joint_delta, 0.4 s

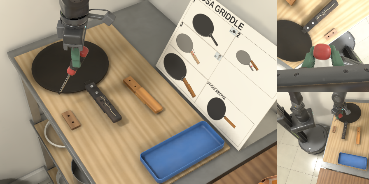R joints 33 24 74 1 84 27, 419 -307 232, -3 5 -100, -87 -49 0, 33. Torso joints 418. Camera -215 -880 996, 58 35 -73, 52 -86 0

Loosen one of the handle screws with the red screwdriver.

R463472538452430707490
